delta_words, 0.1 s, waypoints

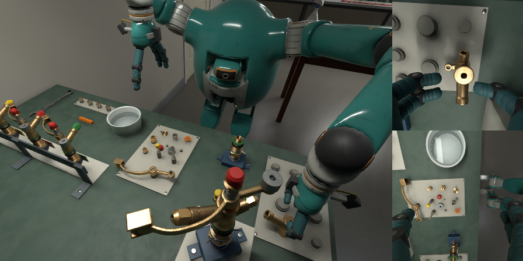R -132 290 558, 0 100 1, 38 -1 93, 126, tips 0 -75 146, 12 74 147, -12 74 147. L 228 463 203, 0 100 1, -38 0 -92, 42, tips 0 30 130, 12 -29 130, -12 -29 130. Base. Camera 537, 1 69 73, 100 -2 0

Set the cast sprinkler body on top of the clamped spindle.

R right 1 away 1 ccw 1 L right 4 down 2 near 11 tipnear 1 close 1t500500500i500500500m500500500 B501499500
